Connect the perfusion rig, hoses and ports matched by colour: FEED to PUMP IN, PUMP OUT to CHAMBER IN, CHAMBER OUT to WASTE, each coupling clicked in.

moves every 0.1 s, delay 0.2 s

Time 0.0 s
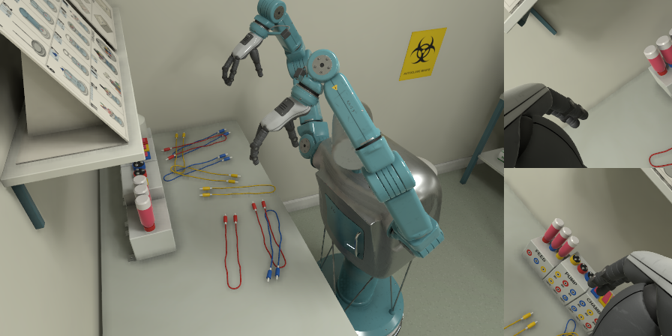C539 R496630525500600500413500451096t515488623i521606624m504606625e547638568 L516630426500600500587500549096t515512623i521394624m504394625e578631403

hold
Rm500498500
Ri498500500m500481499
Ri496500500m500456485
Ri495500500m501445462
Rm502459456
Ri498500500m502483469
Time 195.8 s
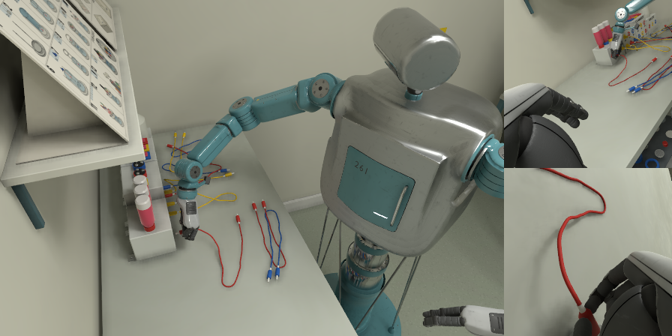C539 R445731447459591503539520410003t518534606i518557608m507545562e497660518 L608681344491592537598515487096t515512623i521394624m504394625e697624353

hold
R498500499500501501500
R496500498499502502500
R495500498
R495500498
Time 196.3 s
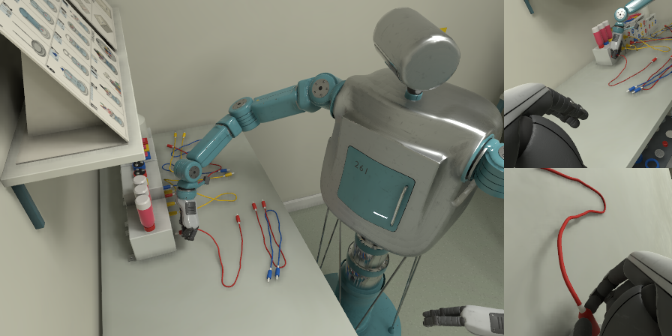C539 R445731447459591503538520410003t518534606i518557608m507545562e496660517 L608681344491592537598515487096t515512623i521394624m504394625e697624353

R494500498
R494499498
R495499499
R496499500500500501500t500510495i502489493m500500501
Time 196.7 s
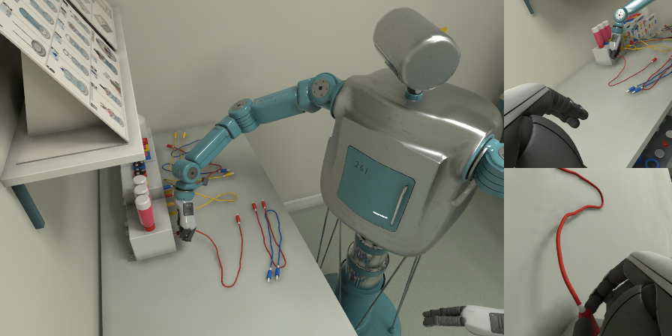C539 R443731446458591503537520409003t519534606i518557608m507545562e496660516 L609681344491592537598515487096t515512623i521394624m504394625e697624353

Rt500512494i503487492
Rt500514493i503486491
Rt500516492i504484489
R496499500500499501500t501524485i505478482
R493499500500498501500t502528481i506475478
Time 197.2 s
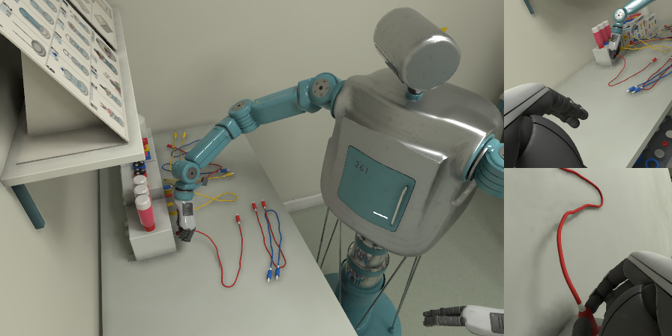C539 R443731445458591503538520410002t519534606i518557608m507545563e496661515 L609681344491592537598515487096t515512623i521394624m504394625e697624353

R491499500500498501500t502529480i507474477
R489498499
R489497499i507473477
R487496499
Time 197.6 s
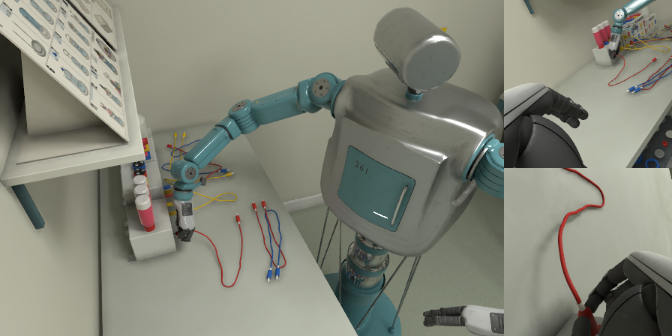C539 R442731445457590502540521411001t520535607i519558608m507545563e496661514 L609681344491592537598515487096t515512623i521394624m504394625e697624353

R485496498
R484495498t501527479i507473478
R485495498
R486495498
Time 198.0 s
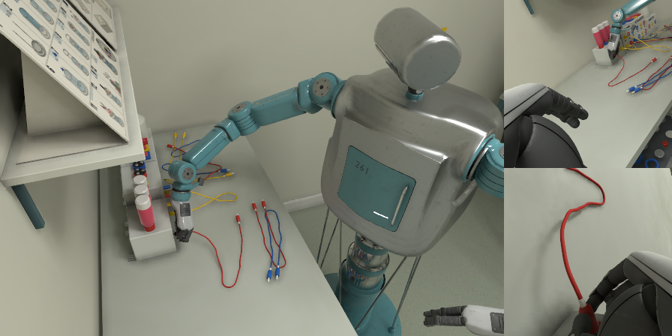C539 R440731445458591502541521411000t522537605i518558608m507545563e495661512 L609681345491592537598515487096t515512623i521394624m504394625e697624353

R489496499
R493497500e498496503
R497498501e499496505
R499499501499501501500e500497504
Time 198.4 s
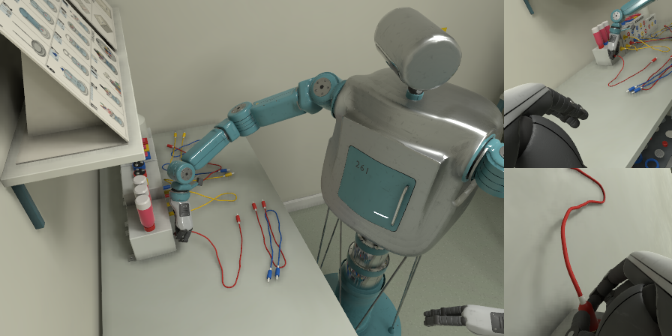C539 R440731445457590502541521411000t523538605i518559608m507545563e495661512 L609681344491592537598515487096t515512623i521394624m504394625e697624353

R499500501
hold
hold
R499500500500500500500t500520486i505477484
